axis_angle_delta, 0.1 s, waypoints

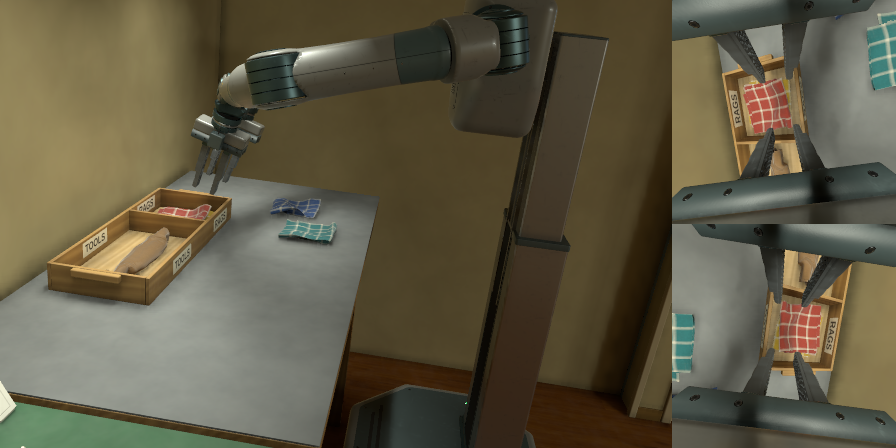R 703 -52 139, 29 12 -95, 96 0 29, 35. L 703 54 138, 29 -13 -95, -96 0 -29, 35. Base. Camera 225 1503 604, 9 -94 -34, -99 -13 10

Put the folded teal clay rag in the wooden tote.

right position: -0.4 0.1 0.9; rotation: 0.00 1.00 0.03 2.1
left position: -0.4 0.0 1.0; rotation: 0.02 1.00 -0.01 2.1
base: 0.0 0.0 0.0
